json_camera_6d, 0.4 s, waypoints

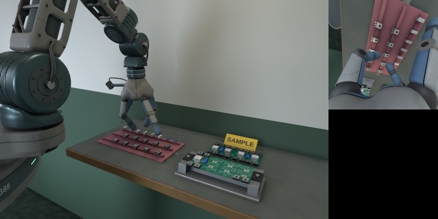R -83 50 777, 3 95 30, 84 -19 50, 26, tips 0 -23 157, 124 0 138, 0 23 157, -124 0 138. Base. Camera 341, 3 -96 -27
{"arm": {"position": [-0.083, 0.050, 0.777], "rotation": [-0.534, -0.239, 0.811, 0.844, -0.190, 0.501], "gripper": 0.026, "thumb": [0.000, -0.023, 0.157], "index": [0.124, 0.000, 0.138], "middle": [0.000, 0.023, 0.157], "ring": [-0.124, 0.000, 0.138]}, "base": [0.000, 0.000, 0.000]}

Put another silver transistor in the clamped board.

{"arm": {"position": [-0.135, 0.052, 0.826], "rotation": [-0.836, -0.163, 0.524, 0.549, -0.278, 0.788], "gripper": 0.026, "thumb": [0.000, -0.023, 0.157], "index": [0.124, 0.000, 0.139], "middle": [0.000, 0.022, 0.157], "ring": [-0.124, 0.000, 0.138]}, "base": [0.000, 0.000, 0.000]}
